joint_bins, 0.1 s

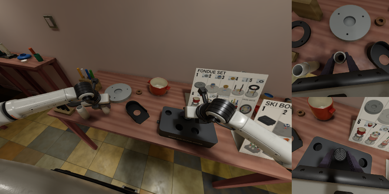R joints 49 39 -60 116 -144 84 53, 518 -135 85, 53 10 -84, 18 -98 0, 54. L joints 45 68 -60 115 -133 76 70, 480 371 51, 40 16 -90, 39 -92 0, 41. Torso joints 356. Base. Head 14 45. Camera 145 19 548, 69 17 -70, 23 -97 0

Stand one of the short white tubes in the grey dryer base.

130 128 130 130 131 132 128 147 128 129 128 129 128 128 128 52 128 128 128 128 128 128
